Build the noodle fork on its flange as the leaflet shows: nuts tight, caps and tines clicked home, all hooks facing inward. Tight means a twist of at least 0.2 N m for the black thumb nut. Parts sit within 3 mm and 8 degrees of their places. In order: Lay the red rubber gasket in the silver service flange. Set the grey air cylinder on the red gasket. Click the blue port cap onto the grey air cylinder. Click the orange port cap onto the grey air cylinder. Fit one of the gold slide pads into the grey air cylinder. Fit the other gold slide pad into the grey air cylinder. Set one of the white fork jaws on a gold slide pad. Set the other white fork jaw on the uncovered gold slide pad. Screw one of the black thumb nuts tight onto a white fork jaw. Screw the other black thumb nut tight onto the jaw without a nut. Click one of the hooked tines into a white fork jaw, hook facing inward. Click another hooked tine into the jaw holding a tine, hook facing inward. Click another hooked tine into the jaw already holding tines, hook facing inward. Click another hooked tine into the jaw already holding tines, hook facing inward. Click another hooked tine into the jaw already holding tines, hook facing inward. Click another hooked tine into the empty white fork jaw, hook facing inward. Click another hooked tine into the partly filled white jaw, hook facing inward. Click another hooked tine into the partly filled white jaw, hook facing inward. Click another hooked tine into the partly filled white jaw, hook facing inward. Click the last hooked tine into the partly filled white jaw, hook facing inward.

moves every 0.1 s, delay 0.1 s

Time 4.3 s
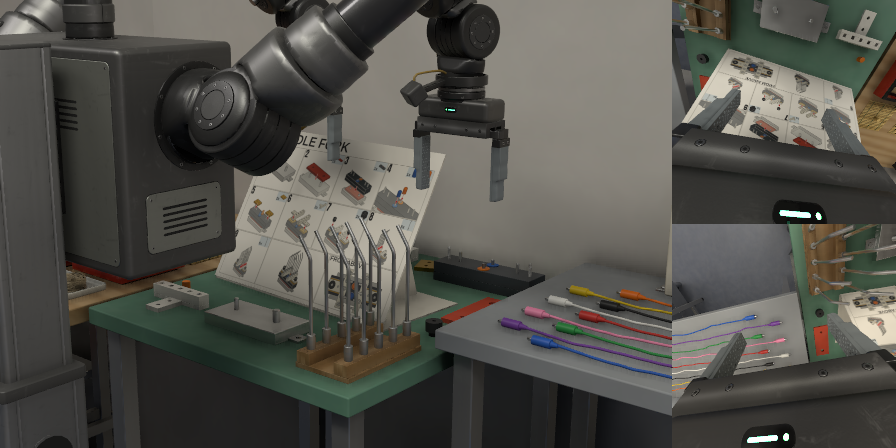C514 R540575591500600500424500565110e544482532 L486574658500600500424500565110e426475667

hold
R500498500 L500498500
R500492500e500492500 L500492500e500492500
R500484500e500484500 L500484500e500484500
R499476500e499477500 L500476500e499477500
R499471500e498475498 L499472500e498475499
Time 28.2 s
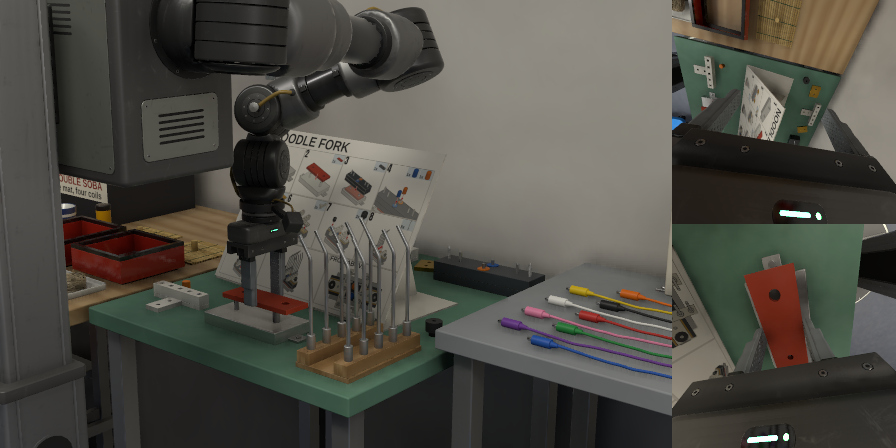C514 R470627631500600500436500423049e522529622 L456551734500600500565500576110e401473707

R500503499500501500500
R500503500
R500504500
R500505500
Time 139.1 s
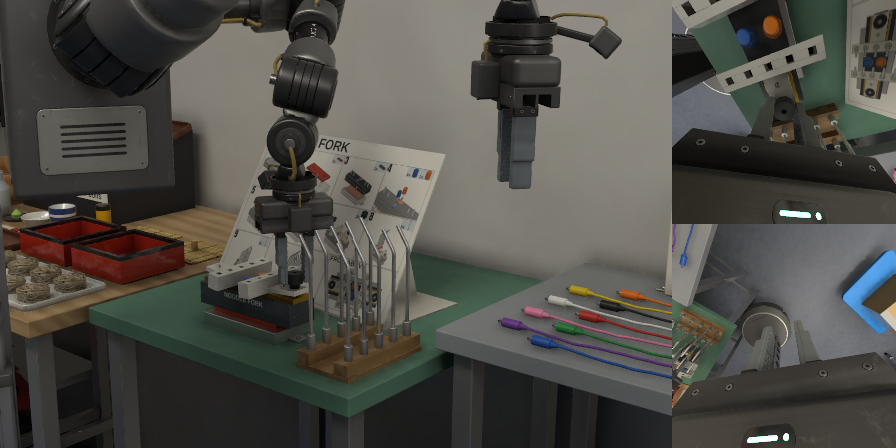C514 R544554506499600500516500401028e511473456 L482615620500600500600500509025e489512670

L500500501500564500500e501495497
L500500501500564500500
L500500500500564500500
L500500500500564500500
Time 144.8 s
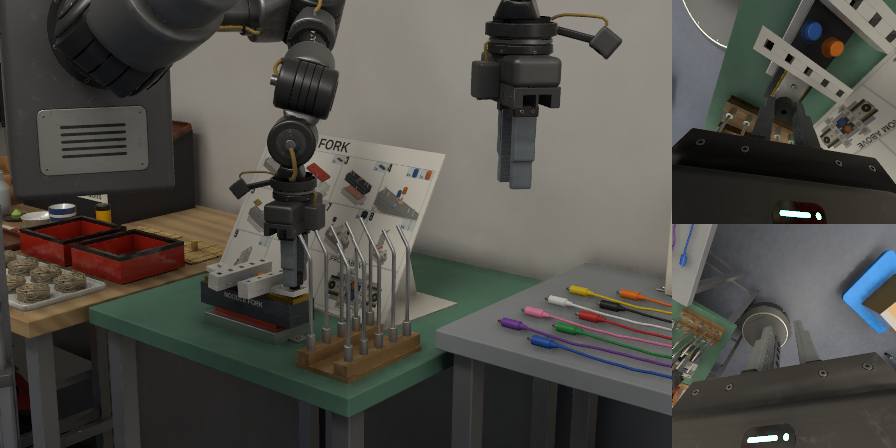C514 R544554506499600500516500401028e511473456 L482616620500600500558500581024e488517673

L500500500500563500500
L500500500500564500500
L500500500500564500500e502495497
L500500500500563500500
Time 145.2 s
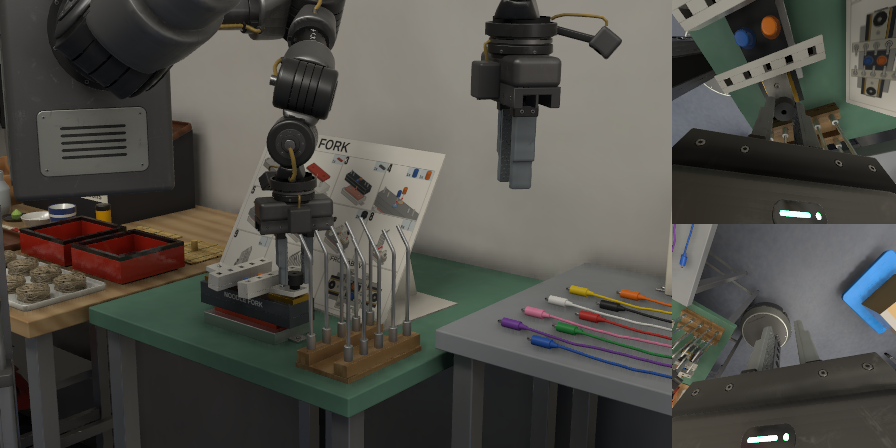C514 R544554506499600500516500401028e511473456 L482616620500600500600500506024e488516672

L500500500500563500500
L500500500500564500500
L500500500500564500500e501496498
L500500500500563500500
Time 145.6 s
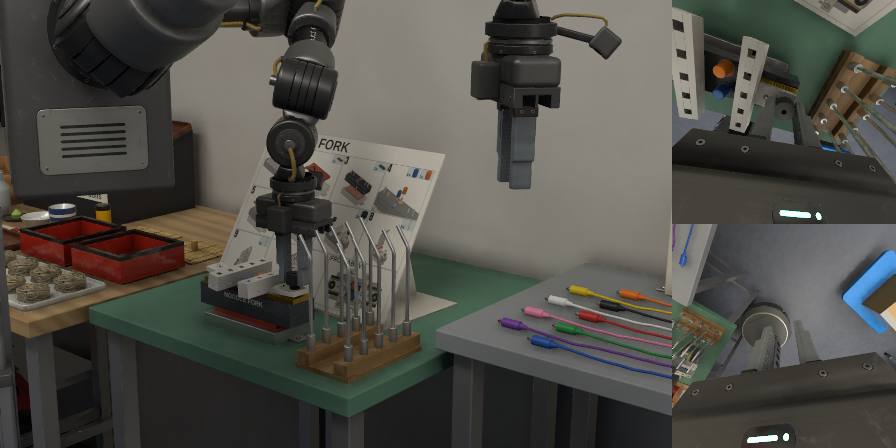C514 R544554506499600500516500401028e511473456 L482616620500600500568500426024e489514672

L500500500500563500500
L500500500500563500500e501496497
L500500500500564500500
L500500500500564500500
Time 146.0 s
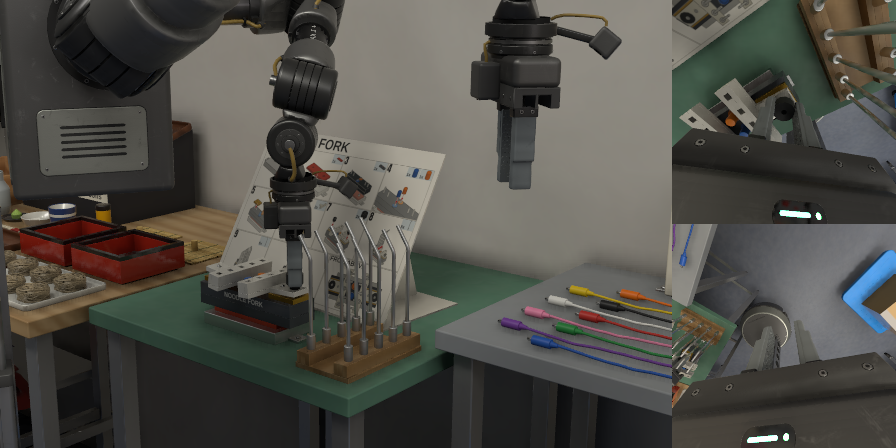C514 R544554506499600500516500401028e511474456 L482616620500600500486500401024e489513671

L500500500500564500500e501494498
L500500500500563500500
L500500500500563500500
L500500500500563500500
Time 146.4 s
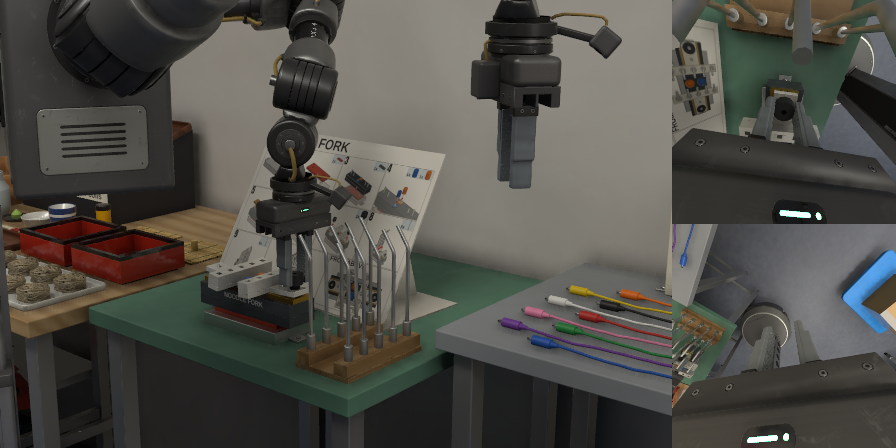C514 R544554506499600500516500401028e511473456 L482616620500600500414500449024e489511670

L500500500500563500500e501494498
L500500500500564500500
L500500500500563500500
L500500500500563500500e501496497
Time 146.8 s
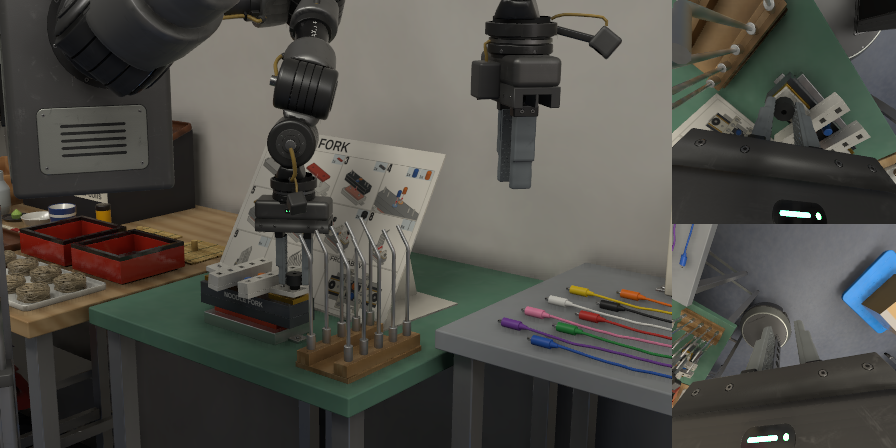C514 R544554506499600500516500401028e511473456 L482616620500600500406500534024e490510669

L500500500500564500500
L500500500500564500500
L500500500500559500510e501494497
L500500500500539500500
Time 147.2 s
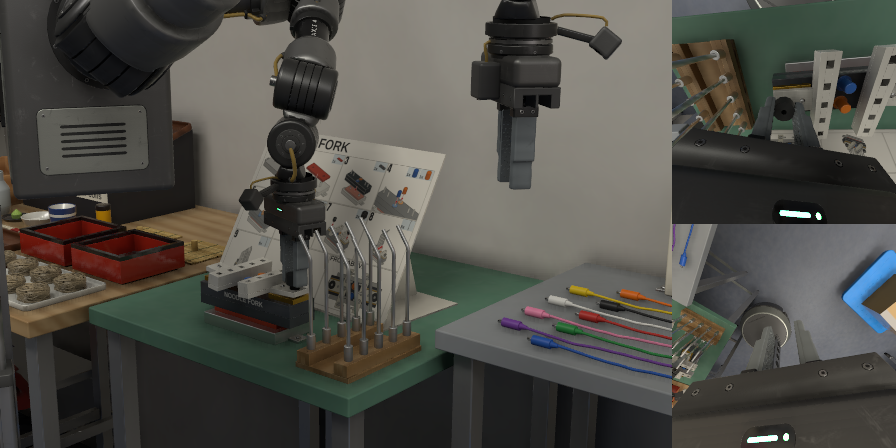C514 R544554506499600500516500401028e511473456 L482616620500600500466500594024e490508668

L500500500500516500500
L500500500500503500500
L500500501500496500500
L500500500500475500500
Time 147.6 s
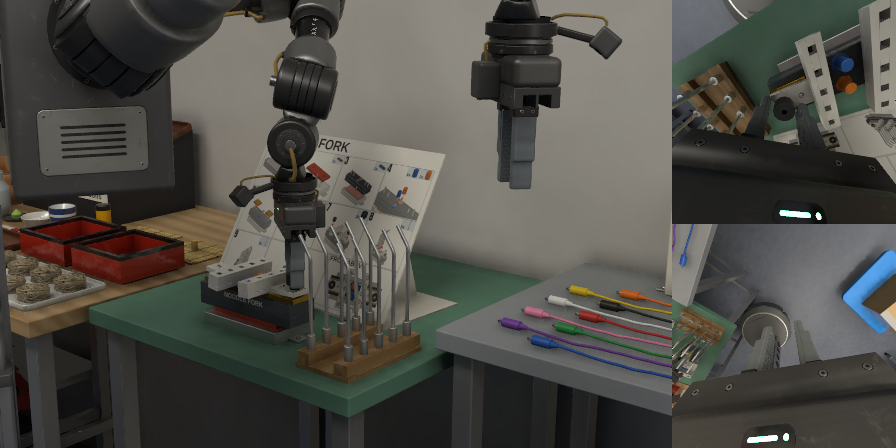C514 R544554506499600500516500401028e511473456 L483616620500600500478500598034e490507667

L499500500500452500500
L499500500500440500500
L500500500500438500500e499504503
L500500500500437500500
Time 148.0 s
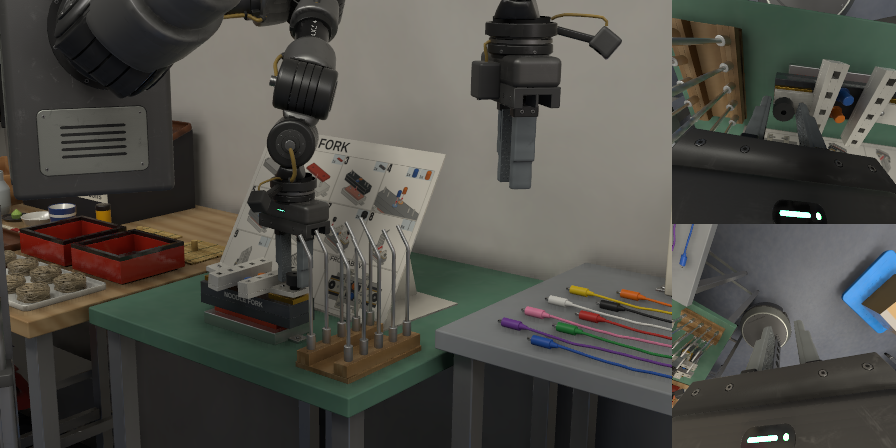C514 R544554506499600500516500401028e511473456 L482616620500600500417500556034e490509669

L500500500500437500500
L500500500500436500500e499503503
L500500500500436500500
L500500500500436500500
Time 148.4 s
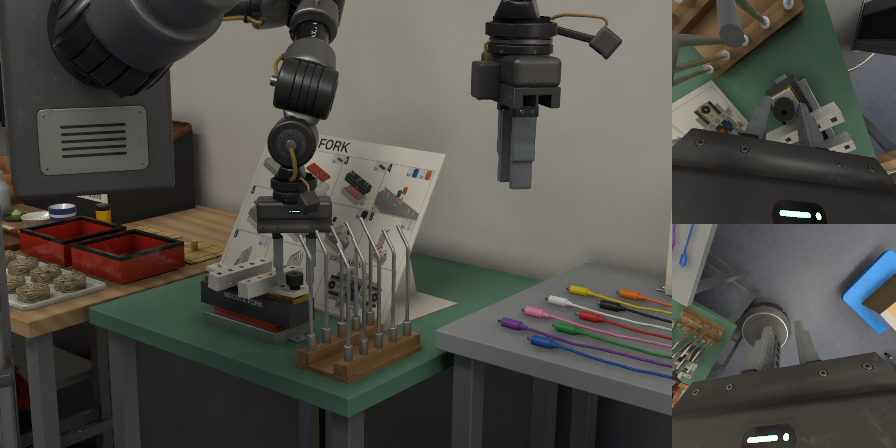C514 R544554506499600500516500401028e511473456 L483616620500600500404500471034e489511670

L500500500500437500500e500503500
L500500501500436500500
L500500500500437500500
L499500500500437500500
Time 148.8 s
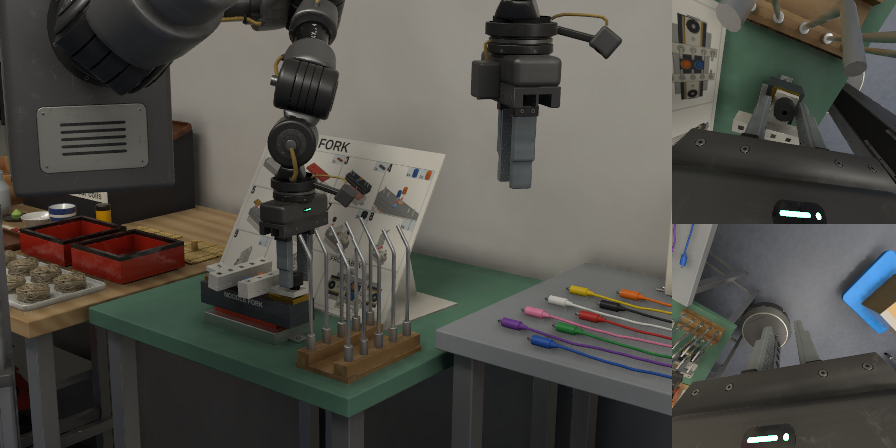C514 R544554506499600500516500401028e511473456 L483616620500600499462499408034e489513671

Re499500500 L500499500501436500500e500502499
L500500500501436500500
L500500500500437500500e500502500
L499500500500436500500
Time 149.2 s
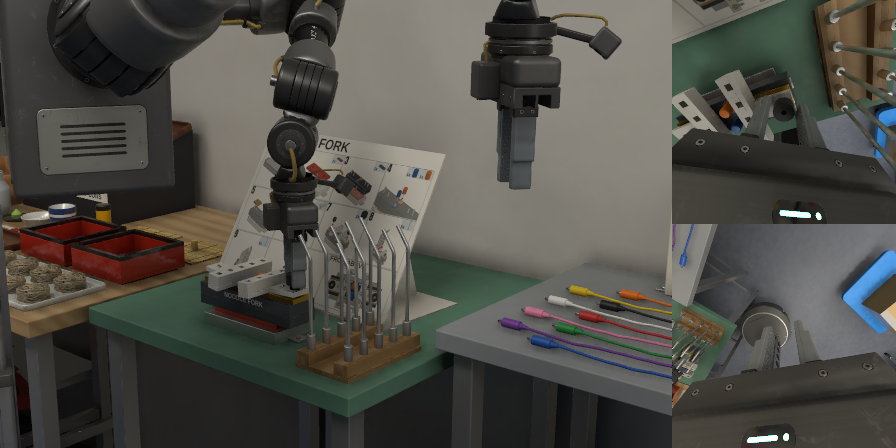C514 R544554506499600500516500401028e511473456 L483616620500600500548500412034e489514671

L500500500500436500500
L500500500500436500500e500504501
L500500501500437500500
L499500501500436500500
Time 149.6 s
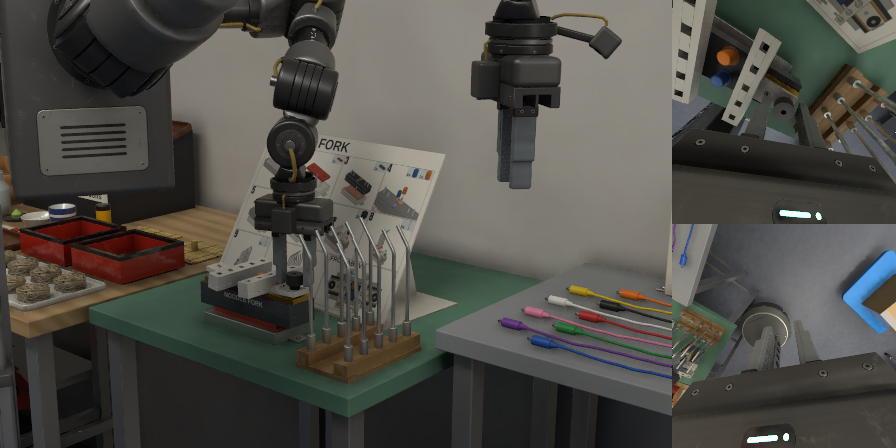C514 R544554506499600500516500401028e511473456 L483616620500600500598500482034e488515672

L499500500500436500500e500502501
L500500499500436500500
L500500500500437500500
L500500500500437500500
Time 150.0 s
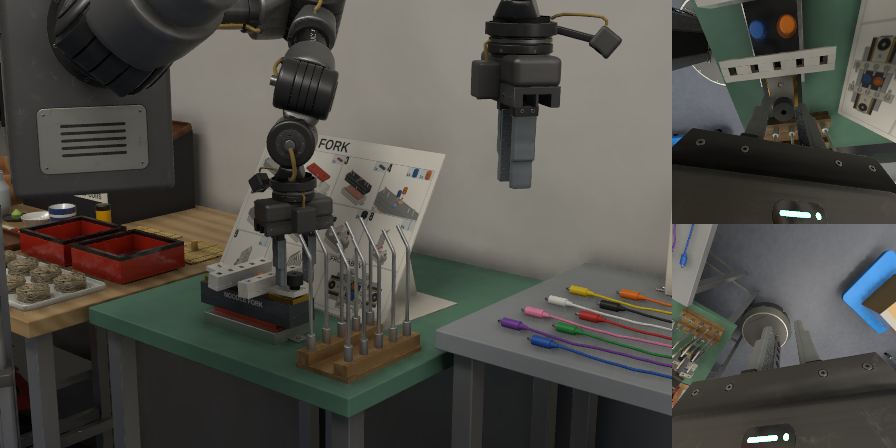C514 R544554506499600500516500401028e511473456 L482616620500600500575500566034e488517673

L500500501500441500480e499503502
L500500500500460500500
hold
hold
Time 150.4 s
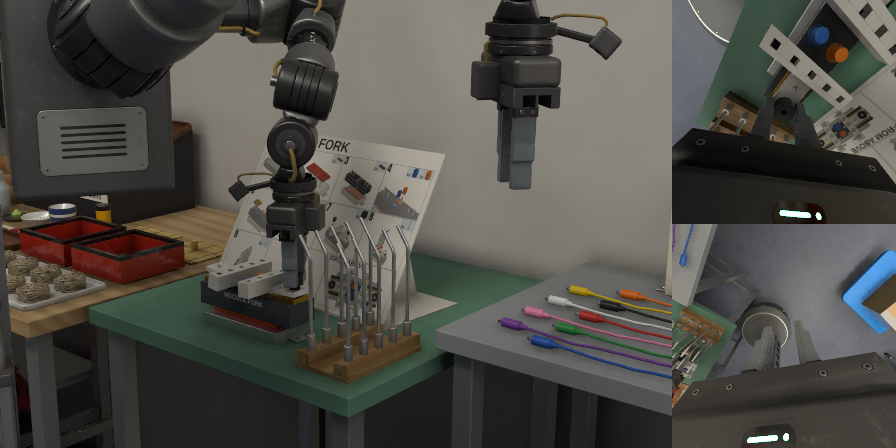C514 R544554506499600500516500401028e511473456 L482616620500600500528500596025e488518673

L500499500500500500500
hold
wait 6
L500499500500525500500
L500499500500550500500
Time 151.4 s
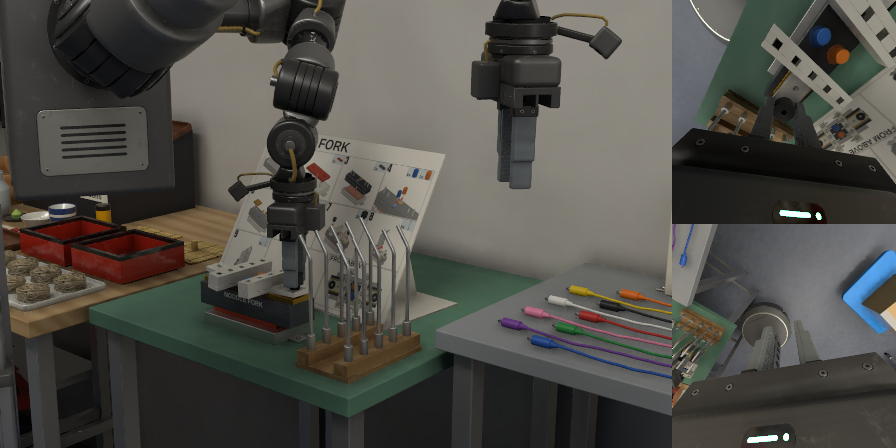C514 R544554506499600500516500401028e511473456 L482616620500600500530500595025e488518673

L500499500500563500500e502493498
L500499500500562500500
L500499500500564500500
L500499500500564500500
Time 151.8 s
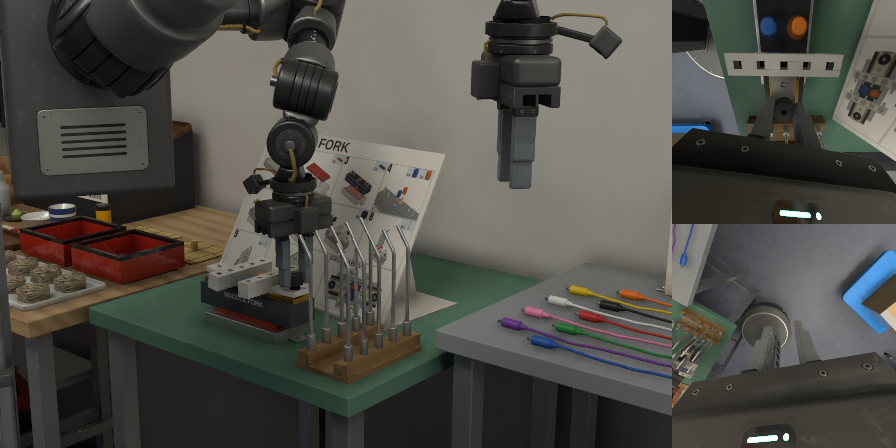C514 R544554506499600500516500401028e511473456 L482616620500600500592500539025e488516673

L500499500500563500500e502494497
L500499500500563500500
L500499500500563500500
L500499500500564500500
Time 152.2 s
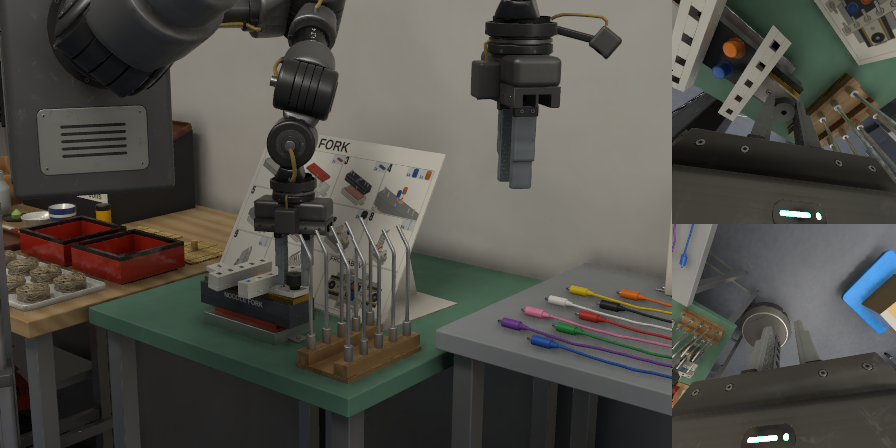C514 R544554506499600500516500401028e511473456 L482616620500600500588500453025e489515672

L500499500500563500500e501493498
L500499500500564500500
L500499500500564500500
L500499500500564500500
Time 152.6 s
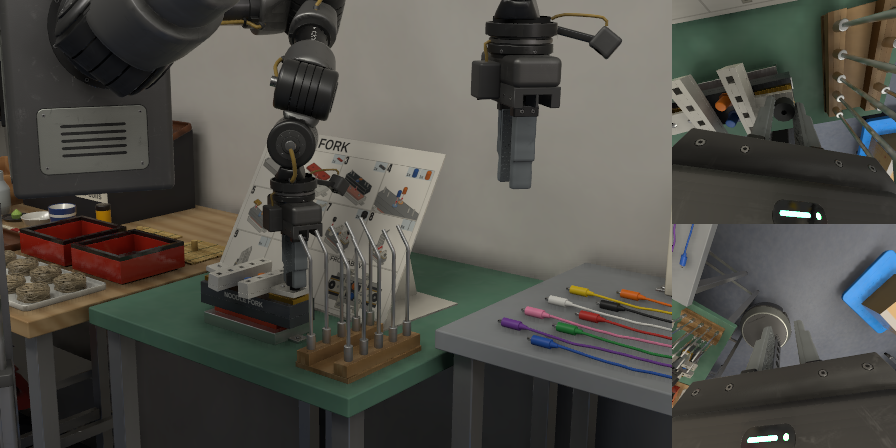C514 R544554506499600500516500401028e511473456 L483616620500600500519500402025e489513671

L500499500500563500500e501493498
L500499500500563500500
L500499500500564500500
L500499500500563500500
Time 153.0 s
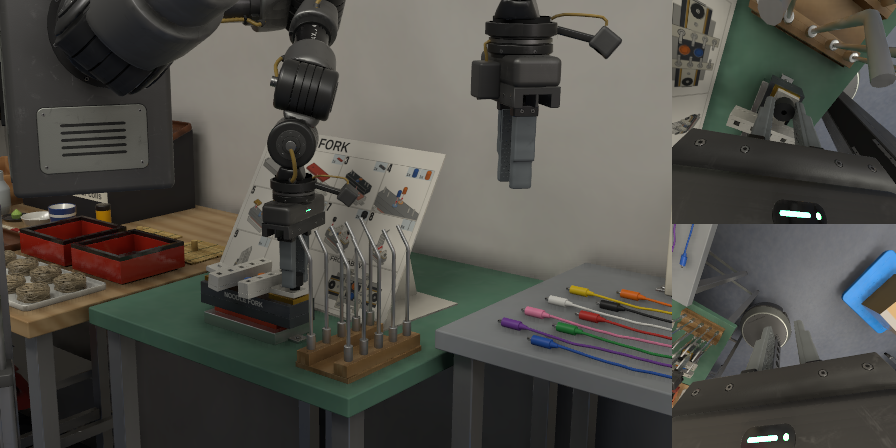C514 R544554506499600500516500401028e511473456 L482616620500600500435500424025e489512670

L500499500500563500500e501494497
L500499500500563500500
L500499500500563500500
L500499500500563500500e501495497
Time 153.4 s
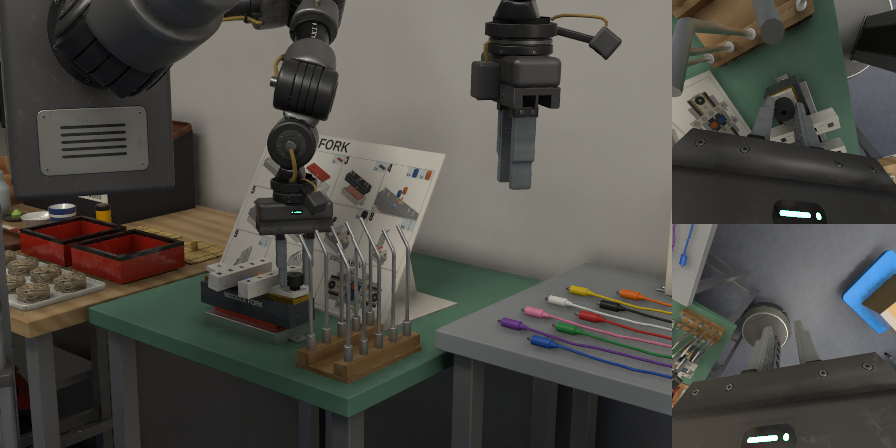C514 R544554506499600500516500401028e511473456 L482616620500600500400500502025e490510669

L500499500500564500500
L500499500500563500500
L500499500500563500500e501494497
L500499500500560500510
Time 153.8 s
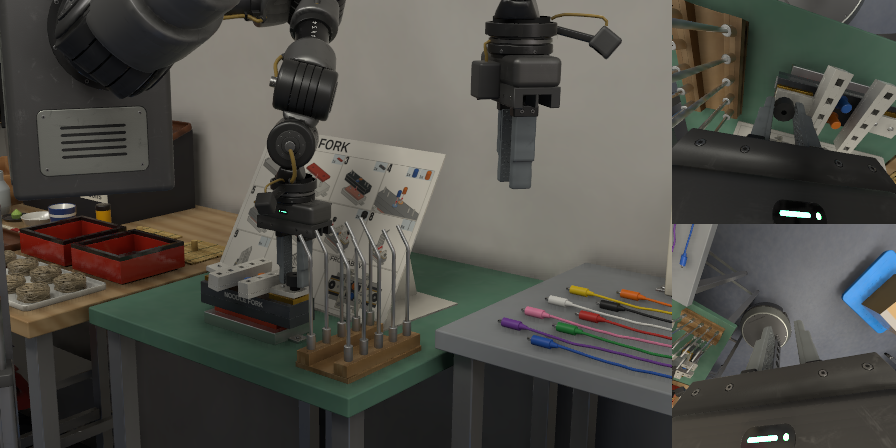C514 R544554506499600500516500401028e511473456 L482616620500600500439500579025e490509668

L500499500500539500509
hold
L499499501500503501500
L499500501500496500500
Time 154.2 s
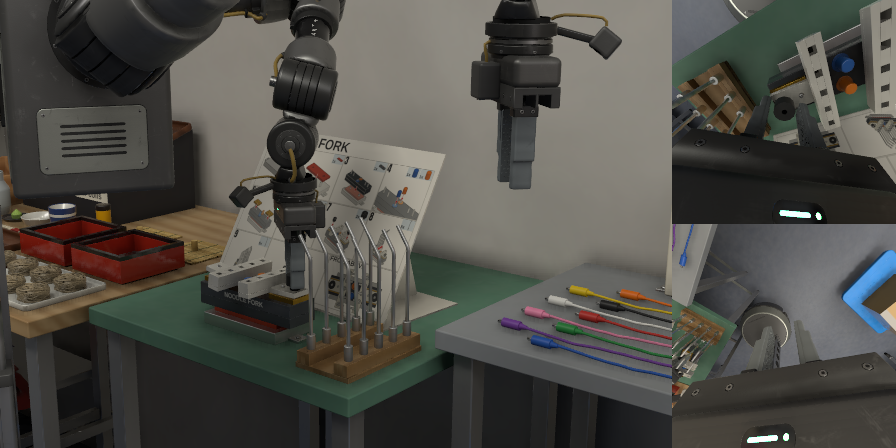C514 R544554506499600500516500401028e511473456 L483616620500600500480500598034e490508667

L500500501500475500500
L500500500500452500500
L500500500500439500500e499504503
L500500499500437500500
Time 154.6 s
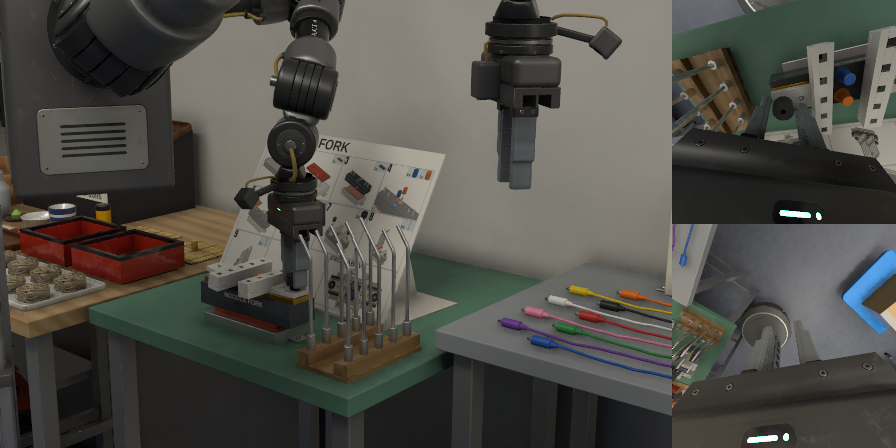C514 R544554506499600500516500401028e511473456 L482616620500600500440500580034e490509668

L500500500500437500500e499502503
L500500500500436500500
L499500500500437500500
L499500500500437500500e499504503
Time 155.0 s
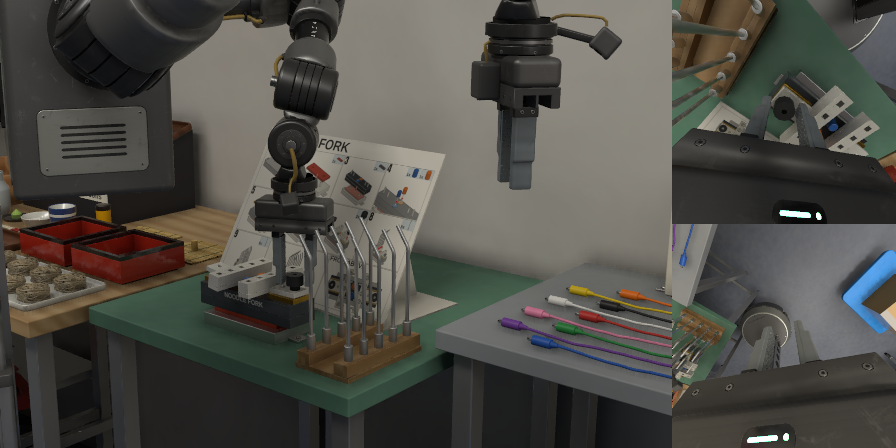C514 R544554506499600500516500401028e511473456 L483616620500600500400500504034e489511670

L500500500500437500500
L500500500500437500500
L500500500500437500500e500503500
L500500500500437500500
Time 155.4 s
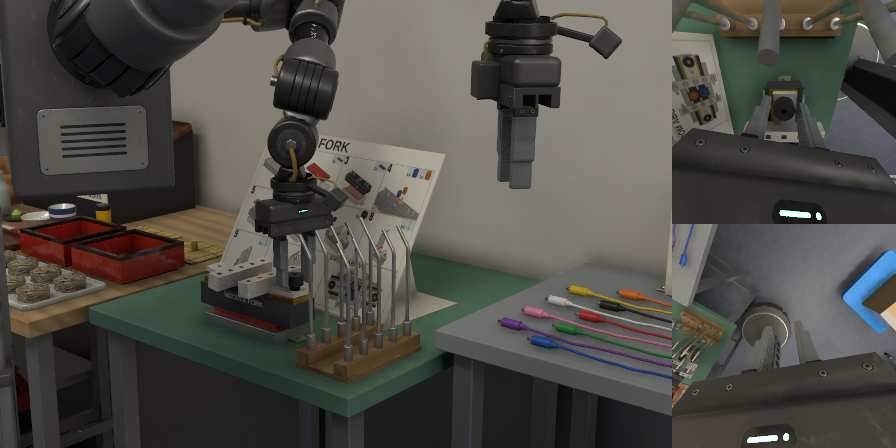C514 R544554506499600500516500401028e511473456 L482616620500600499434499425034e489512671

L500500500501436500500
L500500500500436500500e500503500
L500500500500436500500
L500500500500437500500
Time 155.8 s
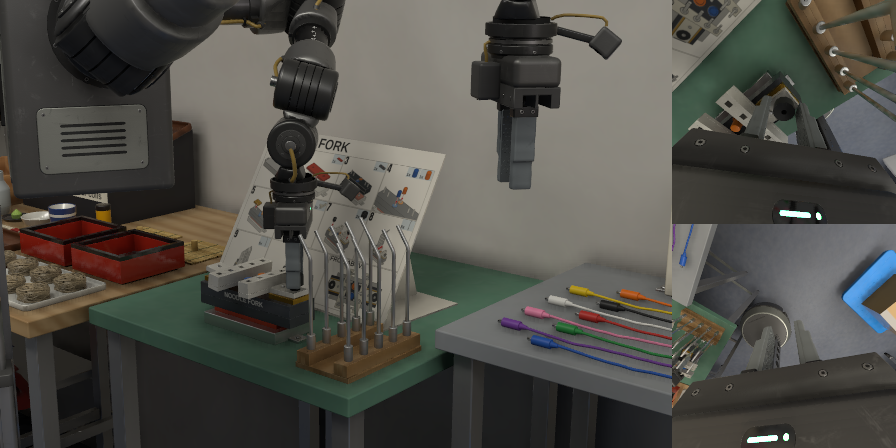C514 R544554506499600500516500401028e511473456 L483616620500600500517500402034e489513671

L499500500500437500500
L500500501500437500500e499502500
L500500500500437500500
L500499500500437500500
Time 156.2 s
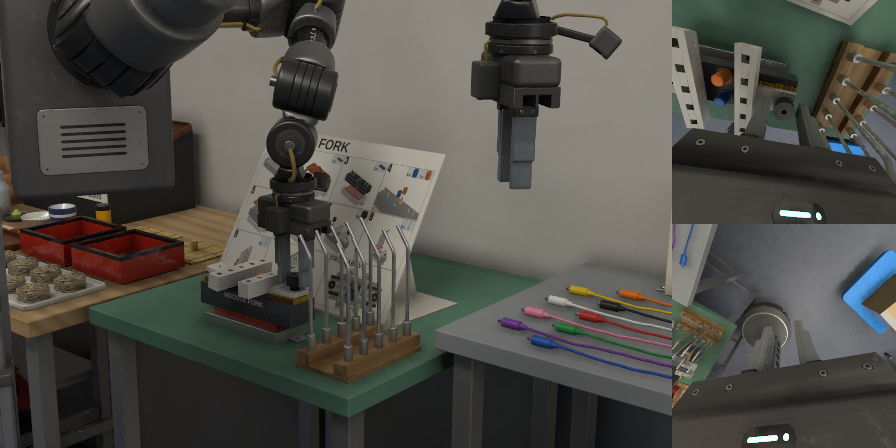C514 R544554506499600500516500401028e511473456 L483616620500600500587500451034e488515672

L500499500500436500500
L500500501500436500500e499504501
L499501500500436500500
L499500500500437501500
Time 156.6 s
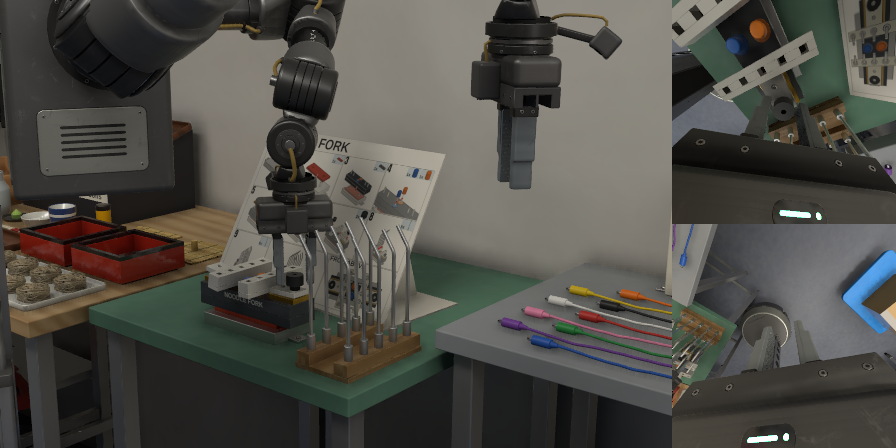C514 R544554506499600500516500401028e511473456 L483616620501600500593499538034e488517673

L500500500500437501500e499503500
L500500500500441500480
L500500500500461500500
L499500500500484500500
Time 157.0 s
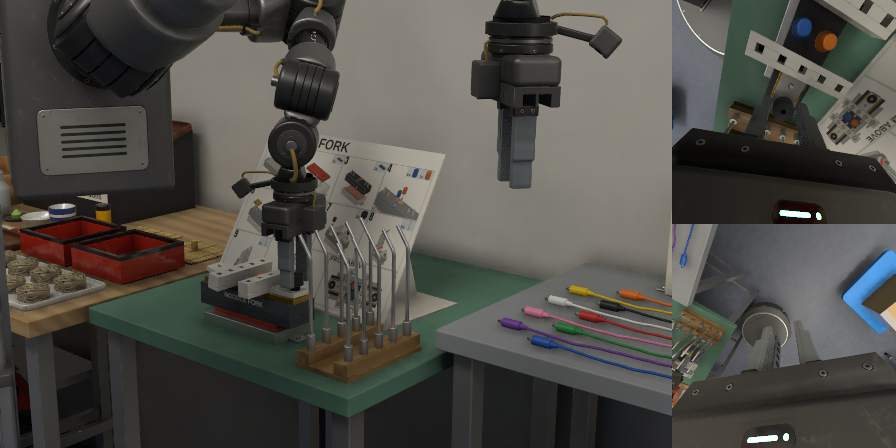C514 R544554506499600500516500401028e511473456 L482616620500600500534500594034e488518673

hold
hold
hold
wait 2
L500500500500525500500
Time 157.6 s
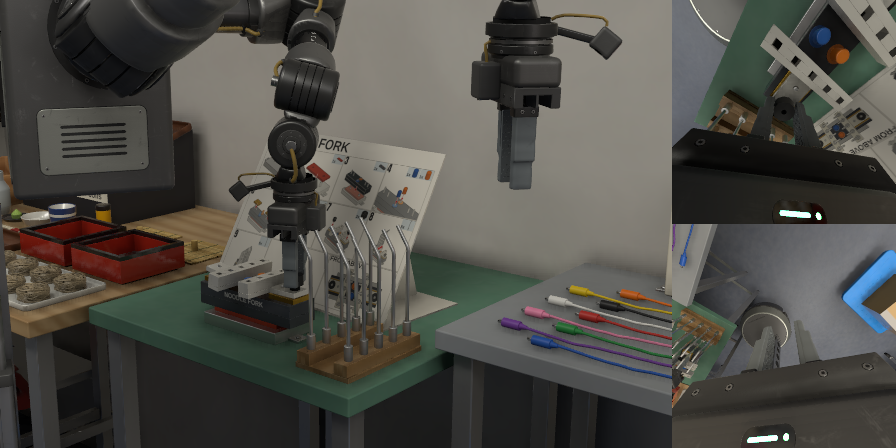C514 R544554506499600500516500401028e511473456 L482616620500600500528500596026e488518673

L500500500500549500500e501496498
L500500500500562500500
L500500500500563500500
L500500500500563500500e502494497
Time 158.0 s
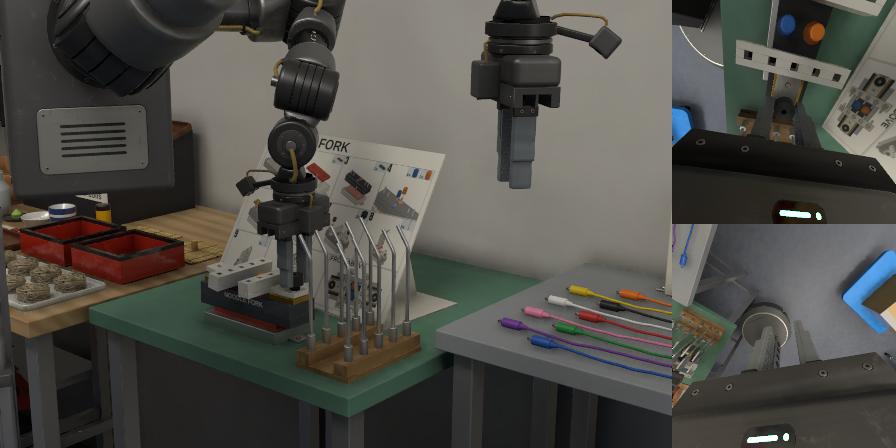C514 R544554506499600500516500401028e511473456 L482616620500600500581500559026e488517673

L500500500500564500500
L500500500500564500500
L500500500500563500500
L500500500500564500500e501496498
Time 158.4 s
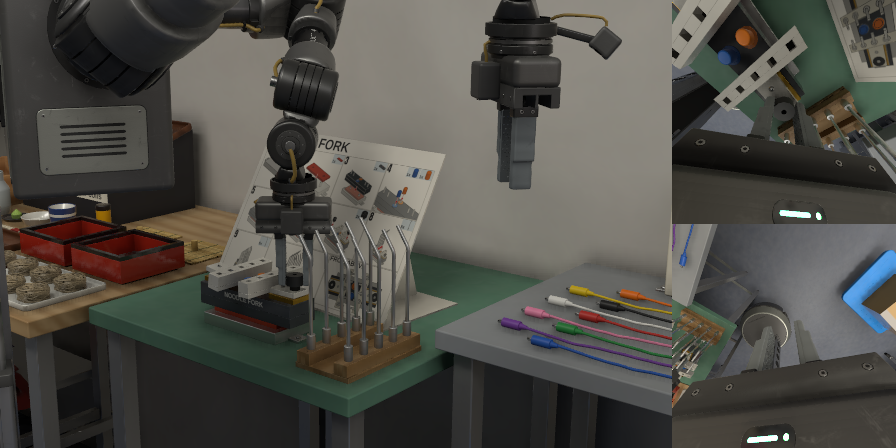C514 R544554506499600500516500401028e511473456 L482616620500600500597500474026e489516672

L500500500500563500500
L500500500500564500500e501493498
L500500500500563500500
L500500500500563500500
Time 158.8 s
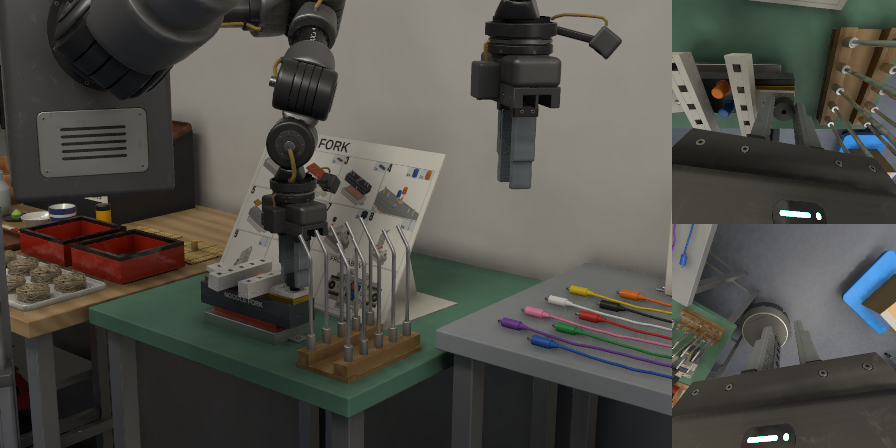C514 R544554506499600500516500401028e511473456 L482616620500600500540500409026e489513671

L500500500500563500500
L500500500500563500500e501496497
L500500500500564500500
L500500500500563500500
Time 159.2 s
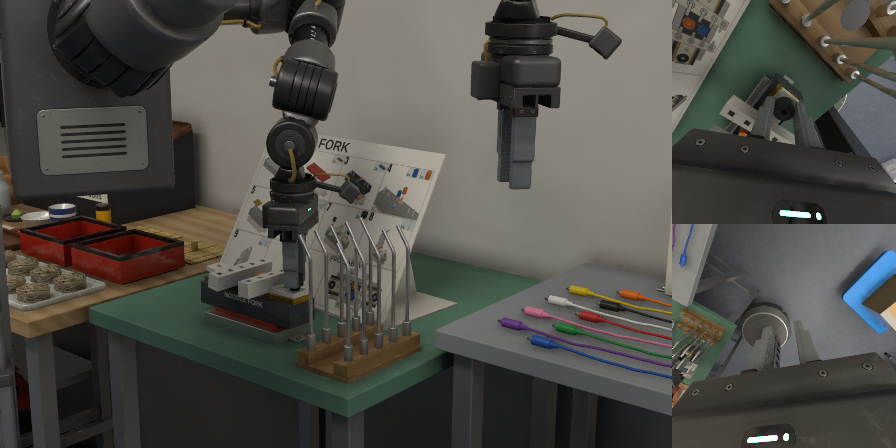C514 R544554506499600500516500401028e511473456 L482616620500600500454500411026e489512670

L500500500500563500500e501497497
L500500500500563500500
L500500500500563500500
L500500500500564500500e501495497
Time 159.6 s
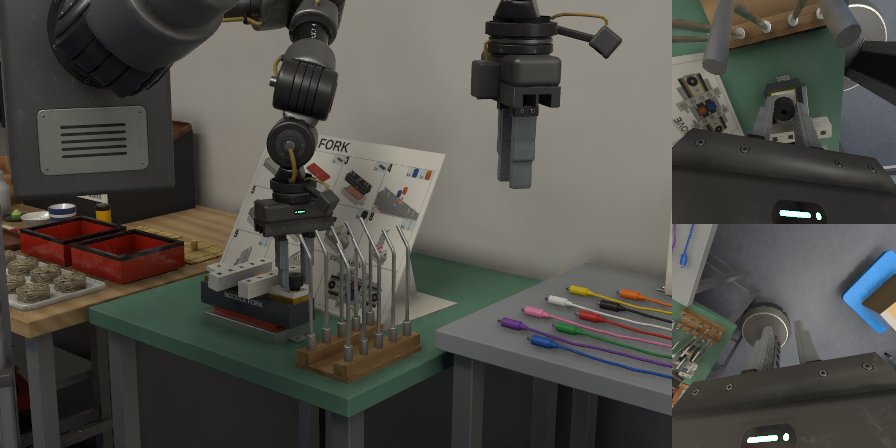C514 R544554506499600500516500401028e511473456 L482616620500600500402500479026e489511670

L500500500500564500500
L500500500500563500500
L500500500500564500500e501496497
L500500500500564500500
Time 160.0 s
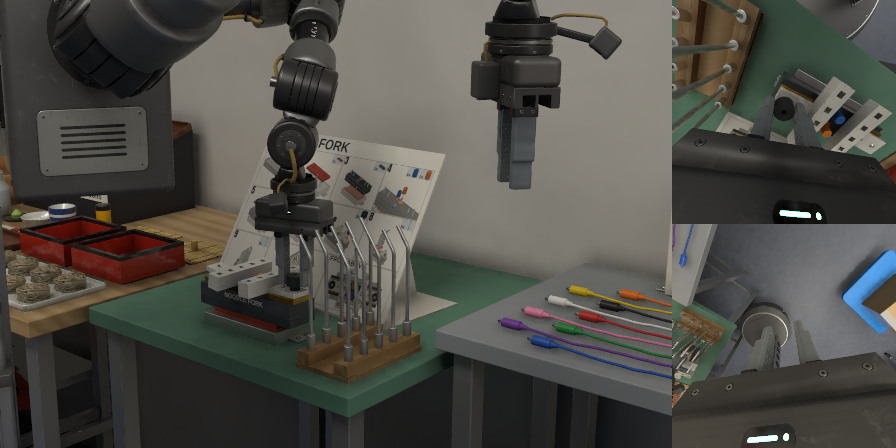C514 R544554506499600500516500401028e511473456 L482616620500600500422500563026e490509668

L500500500500559500510e502493494
L500500500500539500508
hold
hold
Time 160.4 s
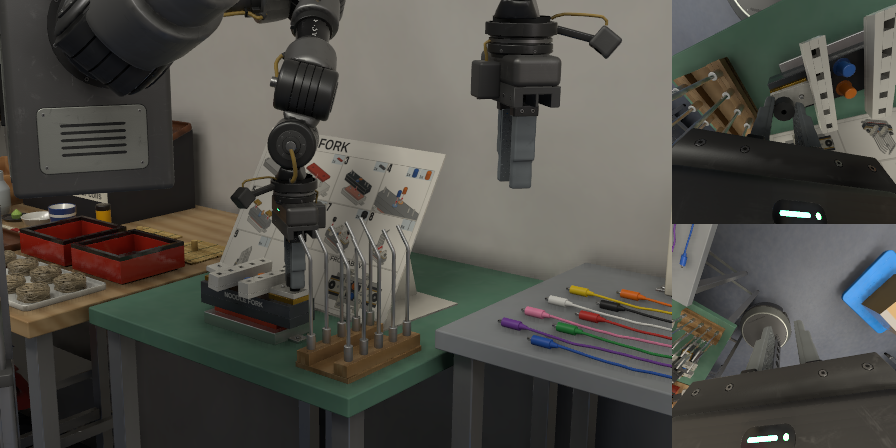C514 R544554506499600500516500401028e511473456 L483616620500600500479500598033e490508667

L500500501500496500500
L499500501500475500500
L499500500500452500500
L500500500500440500500
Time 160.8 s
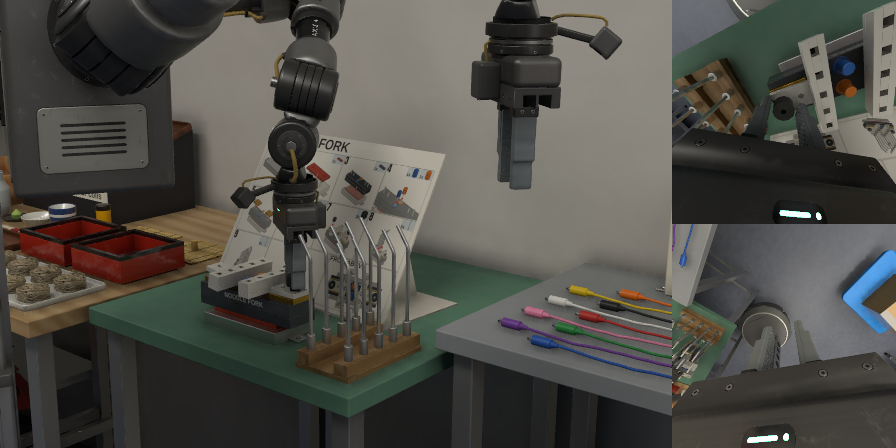C514 R544554506499600500516500401028e511473456 L482616620500600500458500591034e490509668

L500500500500437500500e499505502
L500500500500437500500
L500500500500437500500
L500499500500437500500e499502503
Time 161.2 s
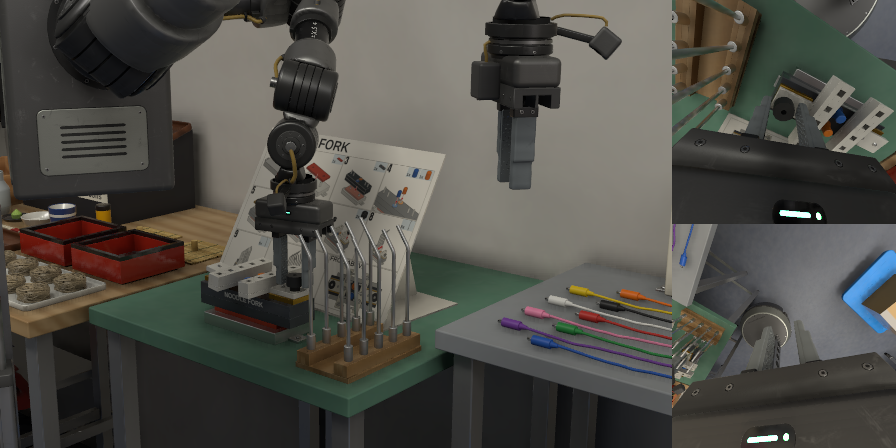C514 R544554506499600500516500401028e511473456 L483616620500600500403500525034e489511670

L499500500500436500500
L500500500500436500500
L500500500500436500500e499504502
L500500500500436500500
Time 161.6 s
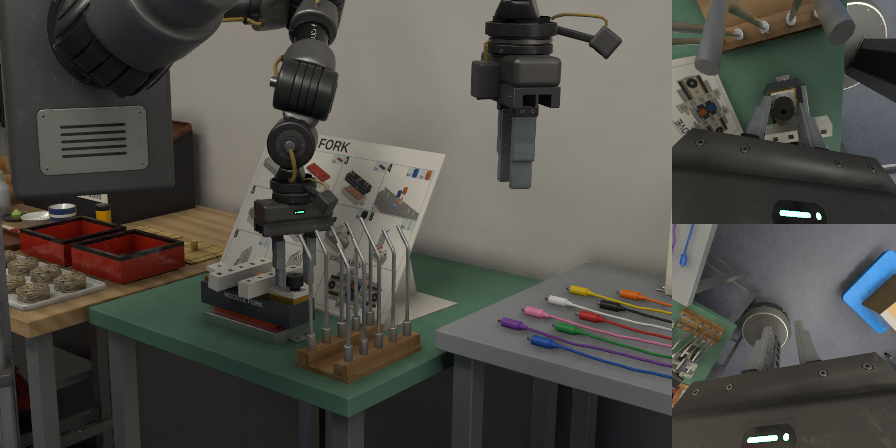C514 R544554506499600500516500401028e511473456 L483616620500600499419500441034e489512671

L500500500500437500500
L500500500500437500500e500502500
L500500501500436500500
L499500500500437500500
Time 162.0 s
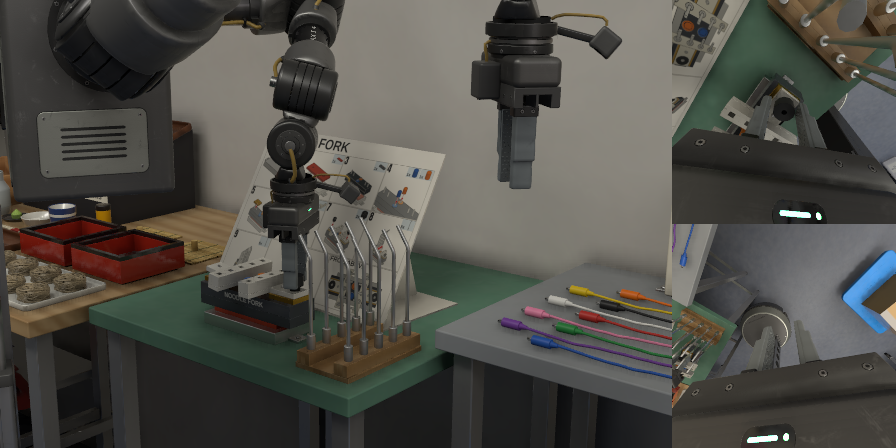C514 R544554506499600500516500401028e511473456 L483616620500600500495500400034e489513671

L499500500500436500500
L500500500500437500500e501504500
L501500500500437500500
L500500500500436500500
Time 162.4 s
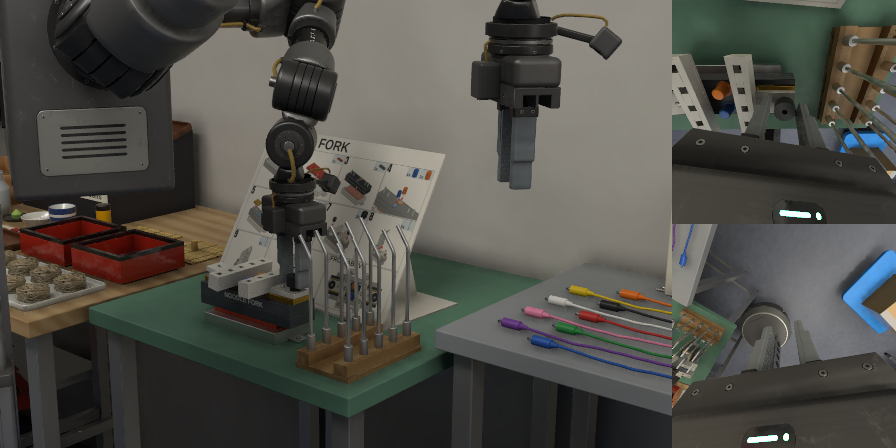C514 R544554506499600500516500401028e511473456 L482616620501600500575499434034e489515672

L499500500500437501500e500502501
L499500500500437501500
L500500500500437500500
L500500500500437500500
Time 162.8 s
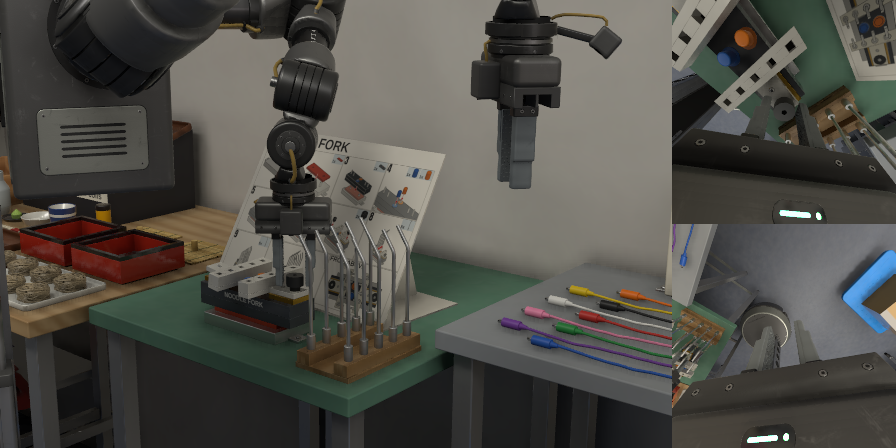C514 R544554506499600500516500401028e511473456 L482616620500600500599500516034e488517673

L500500500500436500500e500501501
L500500501500436500500
L500500500500440500480
L500499500500461500500
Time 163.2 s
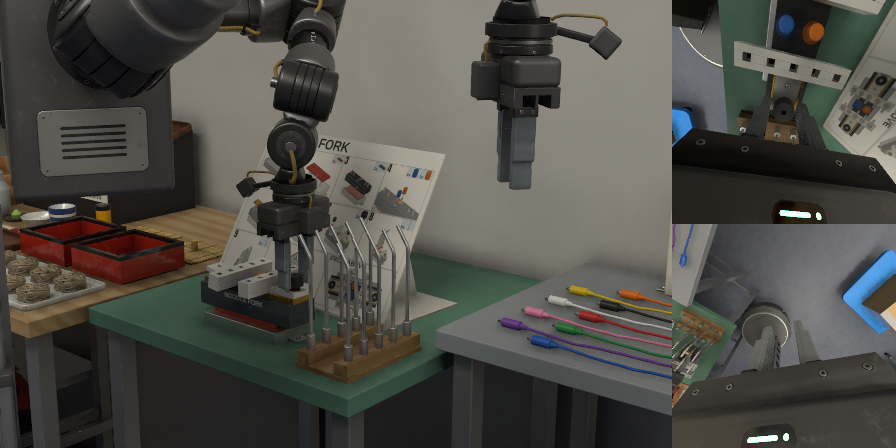C514 R544554506499600500516500401028e511473456 L482616620500600500550500587034e488518673

L500500500500484500500
hold
hold
hold
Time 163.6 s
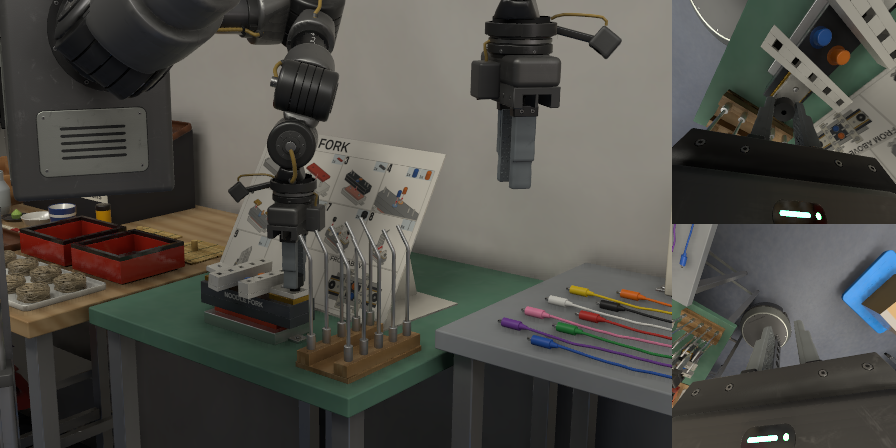C514 R544554506499600500516500401028e511473456 L482616620500600500527500596025e488519674

L500500500500523500500
L500500500500546500500
Re501500500 L500500500500558500500e502495497
L500500500500558500500
